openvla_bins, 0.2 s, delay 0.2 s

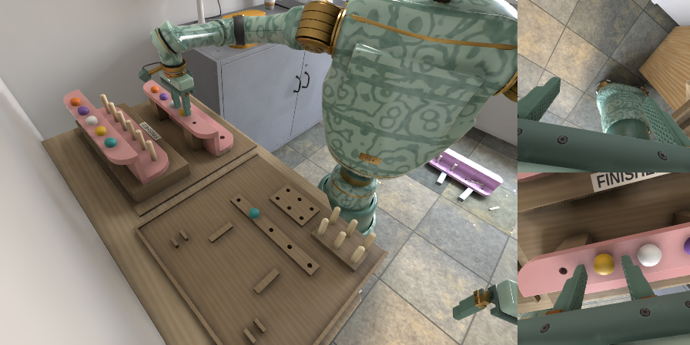R -243 -205 854, -4 67 75, -70 -56 46, 46. L 428 281 484, -5 67 74, -91 -34 25, 110. Base. Camera 638, 5 -68 -74

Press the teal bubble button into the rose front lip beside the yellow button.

138 133 115 127 128 128 107 128 128 128 128 128 128 255 128 128 128
